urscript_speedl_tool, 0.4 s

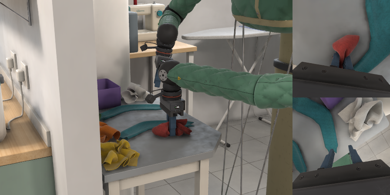R 38 463 1708, -21 98 -1, -3 0 100, 46. L 78 545 1360, 0 100 -1, -29 0 96, 11. Base. Camera 560, 0 30 96, 100 2 0

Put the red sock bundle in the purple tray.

speedl(in_tool([0.000, 0.000, 0.000, 0.00, 0.00, 0.00]), a=5) # right
rq_move(149) # right
speedl(in_tool([0.012, 0.018, -0.114, -0.01, 0.07, 0.07]), a=5) # left
rq_move(242) # left
set_base([0.000, 0.000, 0.000])
